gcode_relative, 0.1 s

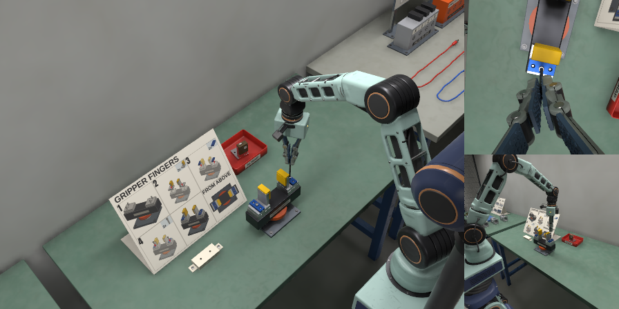R 537 -73 233, -1 2 -100, 89 46 0, 4. Base. Camera -176 749 1426, 53 -43 -73, -68 -73 -6

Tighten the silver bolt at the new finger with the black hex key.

G91 G1 X-0.2 Y-0.3 Z0.0 A-0.3 B-0.3 C-12.7 S0.0
